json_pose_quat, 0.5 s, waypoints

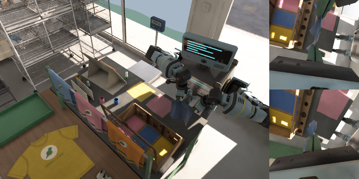R 437 6 275, 1 1 -100, -85 -53 -1, 3. L 433 118 271, 1 -44 -90, -100 -2 0, 2. Base. Camera 1252 377 1242, -51 -48 -72, -69 73 0
{"right": {"position": [0.437, 0.006, 0.275], "rotation": [0.008, -0.876, 0.482, 0.001], "gripper": 0.003}, "left": {"position": [0.433, 0.118, 0.271], "rotation": [0.160, 0.697, -0.680, 0.162], "gripper": 0.002}, "base": [0.000, 0.000, 0.000]}

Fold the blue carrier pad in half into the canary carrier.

{"right": {"position": [0.434, 0.005, 0.274], "rotation": [0.004, -0.856, 0.517, 0.002], "gripper": 0.005}, "left": {"position": [0.433, 0.122, 0.275], "rotation": [0.147, 0.697, -0.686, 0.149], "gripper": 0.000}}
